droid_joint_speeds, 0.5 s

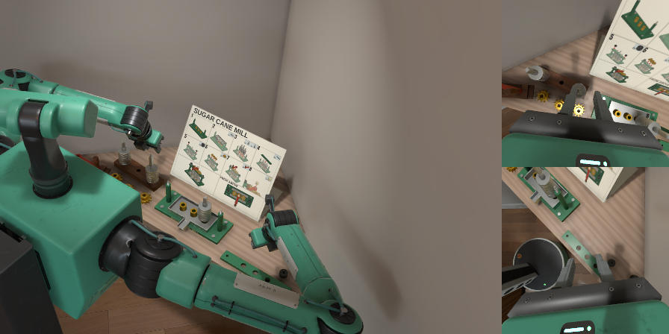R joints 66 75 -87 122 -102 53 -8, 484 -305 173, 23 33 -91, 83 -56 0, 41. L joints 76 47 -92 114 -129 78 82, 592 206 192, 42 6 -91, 16 -99 1, 33. Torso joints 743. Base. Camera -394 -699 1443, 63 33 -71, 54 -84 8

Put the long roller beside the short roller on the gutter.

[0.00, 0.00, 0.00, 0.00, 0.00, 0.00, 0.00, 0.63, -0.04, 0.04, -0.01, -0.02, -0.03, -0.07, -0.05, 0.70, 0.000, 0.000, 0.000, 0.000]
